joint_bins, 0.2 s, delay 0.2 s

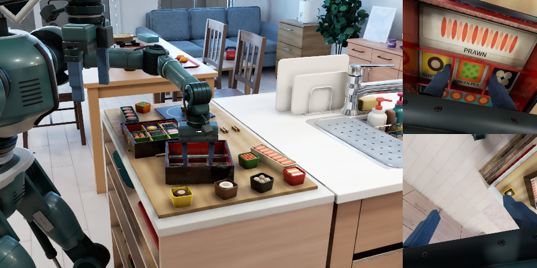R joints -21 135 46 97 -47 98 -143, 391 -273 359, 0 0 -100, 0 100 0, 110. L joints 85 23 -94 78 -93 84 -20, 527 101 36, 0 0 -100, -97 -25 0, 62. Torso joints 380. Base. Camera 750 -1057 590, -17 92 -37, 98 18 0

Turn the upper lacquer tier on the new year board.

127 129 128 127 128 128 128 255 137 129 133 129 134 138 143 108 128 128 128 128
